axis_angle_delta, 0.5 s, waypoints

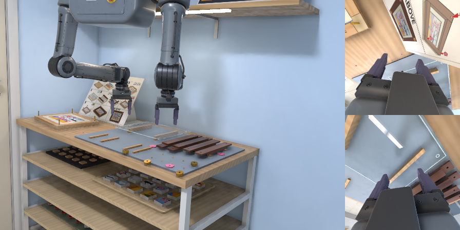R 277 -114 85, 0 1 -100, 67 -74 0, 80. L 328 194 85, 0 0 -100, 67 -74 0, 80. Base. Camera -1053 -820 402, 88 44 -18, 46 -89 6

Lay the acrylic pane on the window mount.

right position: -1.4 -8.0 -0.2; rotation: 0.00 0.00 1.00 34.7
left position: 0.4 -5.1 -0.1; rotation: 0.00 0.00 1.00 34.8
